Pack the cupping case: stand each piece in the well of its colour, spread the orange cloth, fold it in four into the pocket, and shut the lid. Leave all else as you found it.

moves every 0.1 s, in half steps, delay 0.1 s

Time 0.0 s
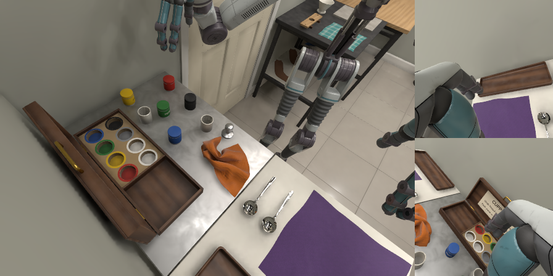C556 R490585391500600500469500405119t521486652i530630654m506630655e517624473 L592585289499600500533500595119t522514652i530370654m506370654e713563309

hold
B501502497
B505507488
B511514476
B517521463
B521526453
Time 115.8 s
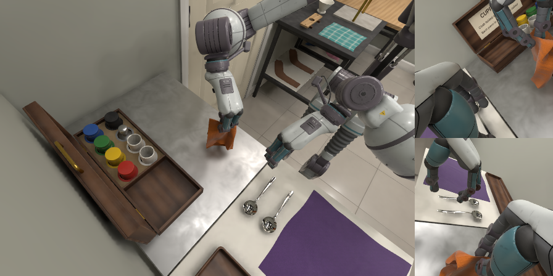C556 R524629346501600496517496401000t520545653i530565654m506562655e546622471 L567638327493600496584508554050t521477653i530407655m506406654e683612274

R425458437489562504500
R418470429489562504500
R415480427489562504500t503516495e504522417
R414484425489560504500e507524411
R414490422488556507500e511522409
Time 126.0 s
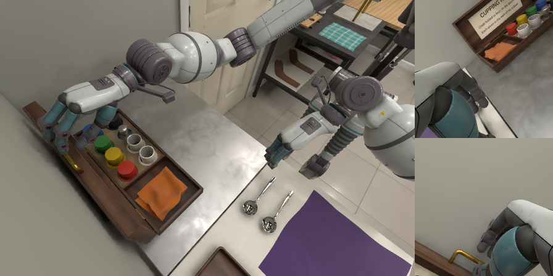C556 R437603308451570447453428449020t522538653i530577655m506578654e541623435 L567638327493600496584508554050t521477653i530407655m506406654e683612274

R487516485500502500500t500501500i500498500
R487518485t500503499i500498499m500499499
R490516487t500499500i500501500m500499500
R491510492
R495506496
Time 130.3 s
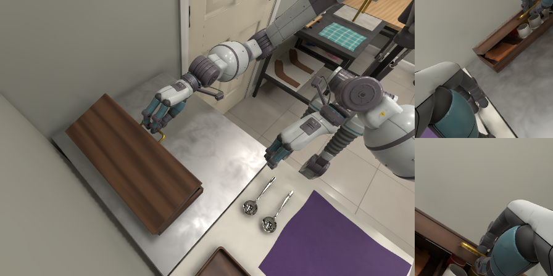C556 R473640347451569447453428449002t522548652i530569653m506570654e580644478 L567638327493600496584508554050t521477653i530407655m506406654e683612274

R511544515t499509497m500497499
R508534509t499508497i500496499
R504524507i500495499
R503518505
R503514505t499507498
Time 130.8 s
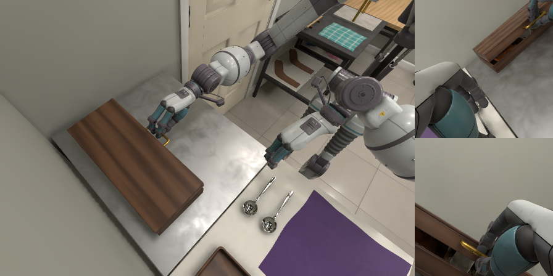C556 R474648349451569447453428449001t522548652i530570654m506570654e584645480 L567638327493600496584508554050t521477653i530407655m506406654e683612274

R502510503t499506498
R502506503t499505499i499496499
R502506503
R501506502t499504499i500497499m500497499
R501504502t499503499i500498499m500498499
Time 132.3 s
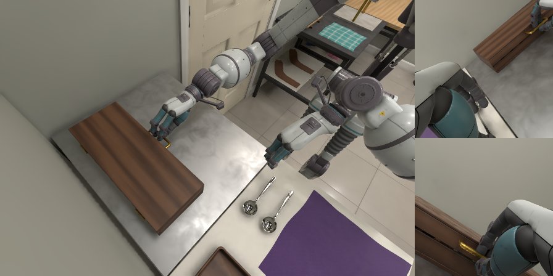C556 R475654349451569447453428449004t521546653i530570654m506570654e585646480 L567638327493600496584508554050t521477653i530407655m506406654e683612274

hold
Rt500504499
Ri500499500
hold
R501500502t500502500m500499500
Rt500501500i500500499m500501500
R503500501t500499500i500501500
R504498502m500501500
R505498504t500499499i500502500m500501500
R505500504m500502500
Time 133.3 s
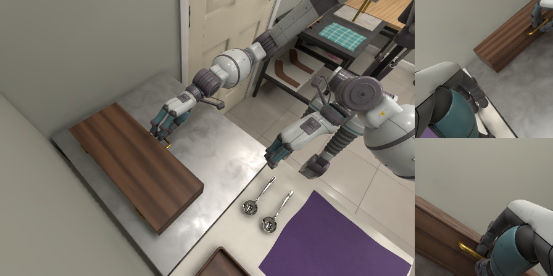C556 R476653350451569447453428449007t521544653i530571654m505571655e586646481 L567638327493600496584508554050t521477653i530407655m506406654e683612274

R508496509t500495500i500505500m500506500
R513490515t500492500i500509500m500511499
R520482523t501489501i500512501m500513500
R523476524t501488500i500513501m500512500
R526466526504500495500
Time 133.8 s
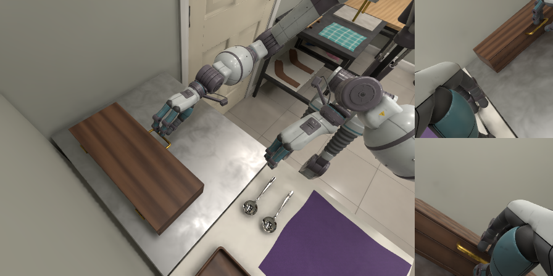C556 R479650354451569447453428449031t521533653i530584655m505585654e589645485 L567638327493600496584508554050t521477653i530407655m506406654e683612274

R527450528512500489500i500504500
R529434532518500483500
R532426532522500478500
R529428532522500478500
R523440524518500483500
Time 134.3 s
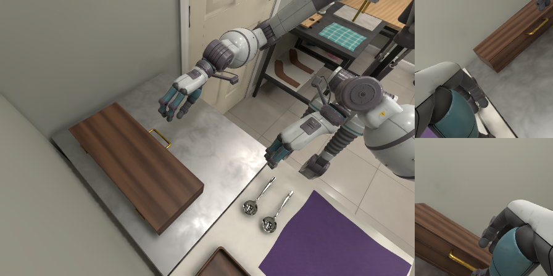C556 R487635363461582459444443440040t521528653i530588655m505589654e581637495 L567638327493600496584508554050t521477653i530407655m506406654e683612274

R515464514512500489500
R506484506
R501496502
hold
hold
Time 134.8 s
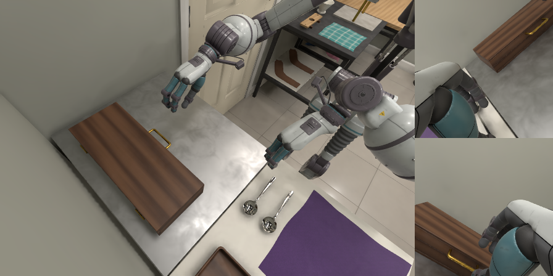C556 R490631365466586463441450437040t521528653i530588655m505589654e577634497 L567638327493600496584508554050t521477653i530407655m506406654e683612274

hold
hold
hold
hold
hold
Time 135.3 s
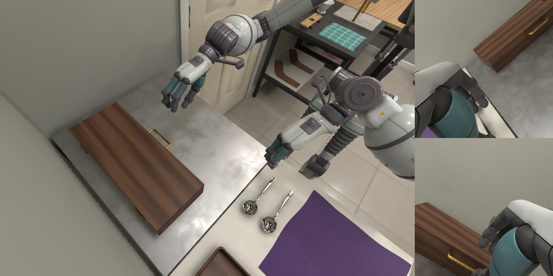C556 R490631365466586463441450437040t521528653i530588655m505589654e577634497 L567638327493600496584508554050t521477653i530407655m506406654e683612274

hold
hold
hold
hold
hold
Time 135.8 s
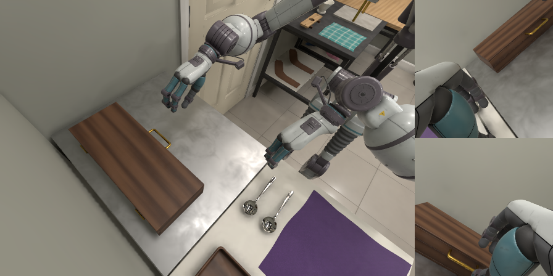C556 R490631365466586463441450437040t521528653i530588655m505589654e577634497 L567638327493600496584508554050t521477653i530407655m506406654e683612274

done
